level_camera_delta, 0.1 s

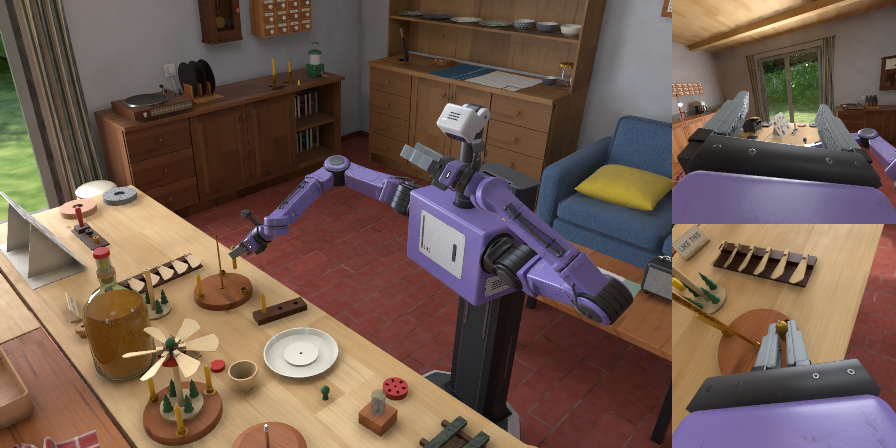R -356 990 1664, -75 63 22, 29 0 96, 13. L 180 483 1282, -82 -34 46, 39 27 88, 94. Base. Camera 1852, 0 47 88, 100 1 0

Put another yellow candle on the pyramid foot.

R459503512500500500496 L500500500 B500500500
